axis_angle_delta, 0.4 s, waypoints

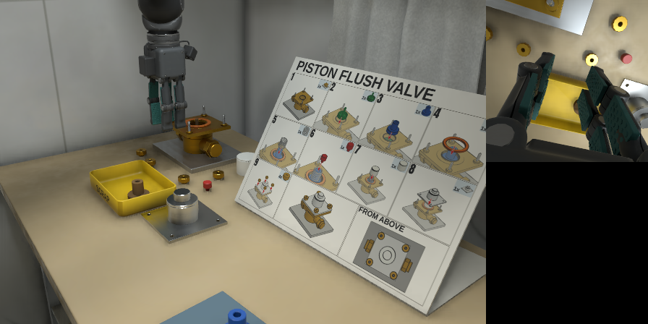R 742 146 134, -1 0 -100, 2 -100 0, 40. Camera 332 -757 437, 51 77 -38, 83 -55 0

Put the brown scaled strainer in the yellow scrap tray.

position: 12.1 8.2 -0.2; rotation: 0.85 -0.53 -0.02 0.5; gripper: 4.3
